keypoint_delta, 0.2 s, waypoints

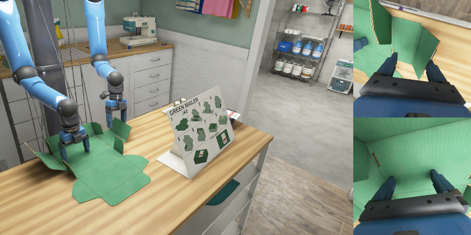R -388 695 872, 5 100 -4, 66 0 76, 93. L -249 641 1065, 5 96 -28, 65 18 74, 74. Base. Camera 711, 4 48 88, 100 -8 0

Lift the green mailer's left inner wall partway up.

R500511500497501497503501504 L505499499457493455510497515 B500500500
